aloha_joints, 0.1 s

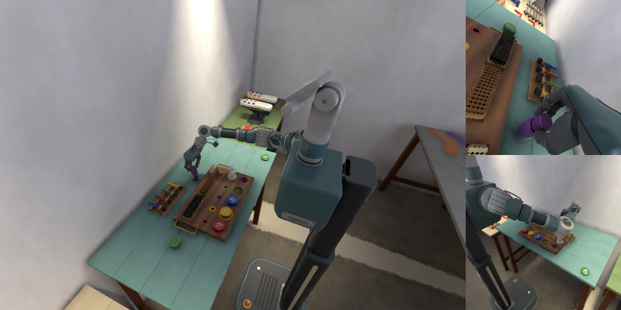R joints 48 41 -45 70 90 -70 -59, 605 -194 889, 0 4 -100, 34 94 3, 19, tips 12 29 124, 26 62 125, 4 64 125, -10 43 56, -22 41 51. Torso joints 751. Base. Camera 84 564 1754, 28 -71 -64, -92 -39 3
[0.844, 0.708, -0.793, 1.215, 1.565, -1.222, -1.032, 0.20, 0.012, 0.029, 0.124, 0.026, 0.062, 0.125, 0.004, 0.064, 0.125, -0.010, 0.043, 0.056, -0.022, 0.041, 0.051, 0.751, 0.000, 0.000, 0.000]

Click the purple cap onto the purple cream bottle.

[0.870, 0.728, -0.797, 1.257, 1.571, -1.243, -0.989, 0.04, 0.019, 0.068, 0.105, 0.021, 0.044, 0.117, 0.005, 0.043, 0.116, -0.010, 0.043, 0.056, -0.021, 0.041, 0.051, 0.753, 0.000, 0.000, 0.000]
